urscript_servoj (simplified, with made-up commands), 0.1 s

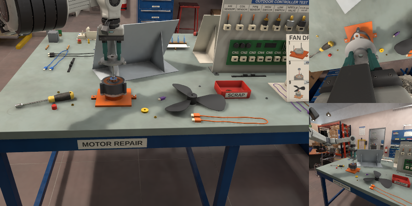R joints -46 72 82 94 -73 -98 -58, 812 -27 1072, 0 0 -100, 21 -98 0, 42. Torso joints 566. Base. Camera -211 -298 1479, 86 8 -51, 11 -99 4
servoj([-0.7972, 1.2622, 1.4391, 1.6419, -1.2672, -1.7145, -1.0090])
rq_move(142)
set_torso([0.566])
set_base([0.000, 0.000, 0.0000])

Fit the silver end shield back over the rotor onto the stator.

servoj([-0.7959, 1.2610, 1.4394, 1.6427, -1.2661, -1.7144, -1.0110])
rq_move(169)
set_base([0.000, 0.000, -0.0001])
